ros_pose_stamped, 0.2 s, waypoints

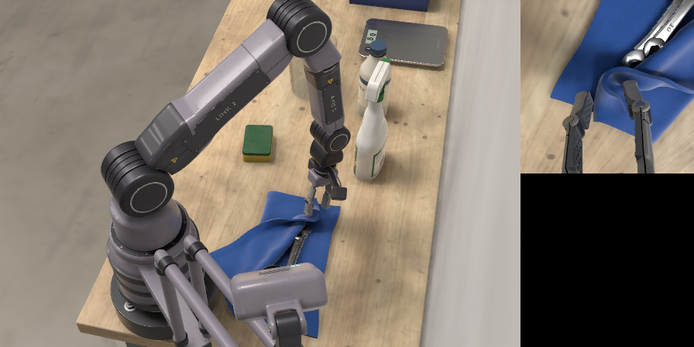R 354 -6 53, -12 0 -99, -99 -1 12, 30. Camera -201 -803 1213, 32 60 -74, 86 -51 -4
pose: {position: {x: 0.3541, y: -0.0061, z: 0.0525}, orientation: {x: 0.709, y: -0.703, z: -0.045, w: 0.041}}
gripper: {position: 0.0303}

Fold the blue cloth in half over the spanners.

pose: {position: {x: 0.3350, y: -0.0023, z: 0.0693}, orientation: {x: 0.688, y: -0.720, z: -0.059, w: 0.061}}
gripper: {position: 0.0364}
